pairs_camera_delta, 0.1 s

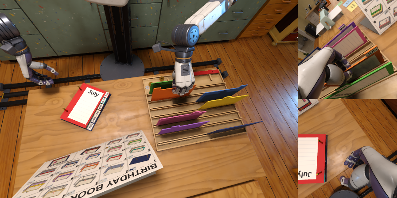R -430 -97 610, 54 24 81, -63 75 20, 31, tips 15 24 124, 21 70 125, 4 70 125, -13 71 121, -27 73 109. L 115 -46 608, -8 39 92, -19 -91 37, 0, tips 16 -42 123, 21 -54 123, 4 -55 122, -13 -57 121, -28 -59 109. Base. Camera 656, 8 -39 -92

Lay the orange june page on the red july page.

R: position x=+0 y=+0 z=+0 grip=-1 thumb thumb_x=+0 thumb_y=+0 thumb_z=+0 index index_x=+0 index_y=+0 index_z=+0 little little_x=+0 little_y=+0 little_z=+0 | L: position x=+0 y=-7 z=-16 rotation rx=+0.0 ry=+0.0 rz=-0.1 thumb thumb_x=+4 thumb_y=-20 thumb_z=-9 index index_x=-1 index_y=+12 index_z=-5 middle middle_x=+1 middle_y=+8 middle_z=-4 ring ring_x=+0 ring_y=+0 ring_z=+0 little little_x=+0 little_y=+0 little_z=+0 | base forward=+0 left=+0 turn_left=+0.0
